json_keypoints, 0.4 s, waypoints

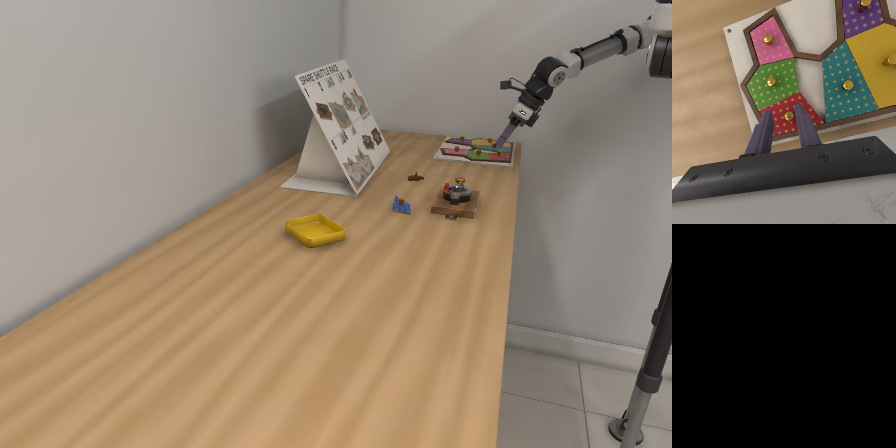R 623 -109 859, 45 11 -89, 20 -98 -1, 30. Base. Camera 170 1406 1217, 51 -77 -39, -82 -57 2
{"arm": {"points": [569.9, -121.8, 965.7, 618.3, -84.7, 859.4, 628.4, -133.5, 858.7]}, "base": [0.0, 0.0, 0.000]}

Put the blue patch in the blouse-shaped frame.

{"arm": {"points": [581.8, -40.4, 1014.4, 620.7, 5.3, 907.5, 640.4, -40.5, 906.7]}, "base": [0.0, 0.2, 0.000]}
